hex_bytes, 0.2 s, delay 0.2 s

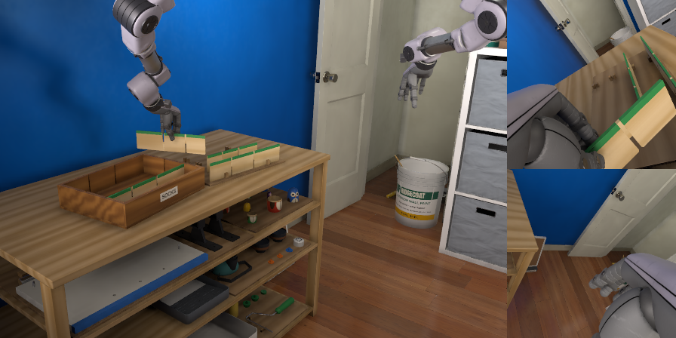R 513 329 1632, 0 100 0, -2 0 100, 96, tips 15 -12 123, 26 105 124, 5 106 125, -16 106 122, -40 102 103. L -259 466 1636, 7 99 9, -43 11 -90, 0, tips 15 -41 123, 21 -55 126, 5 -52 124, -11 -49 121, -29 -49 110. Base. Camera 1377, 1 33 94, 100 -2 0

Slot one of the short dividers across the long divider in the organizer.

800800800800800800000800800800800800800800800800800800800800800800842A6C7B280883990EFFF800800800800800800800800800800800800800800800800800800
